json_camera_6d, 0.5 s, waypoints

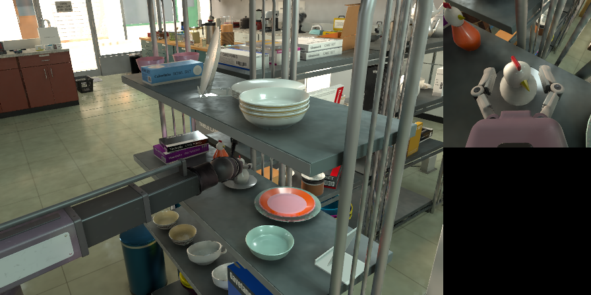R 65 59 1214, 34 -3 94, 94 10 -34, 58. Camera 599, -4 -92 -39
{"arm": {"position": [0.065, 0.059, 1.214], "rotation": [0.082, -0.995, -0.060, 0.936, 0.097, -0.338], "gripper": 0.058}}

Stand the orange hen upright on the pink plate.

{"arm": {"position": [0.043, 0.067, 1.171], "rotation": [0.083, -0.995, -0.057, 0.936, 0.097, -0.337], "gripper": 0.058}}
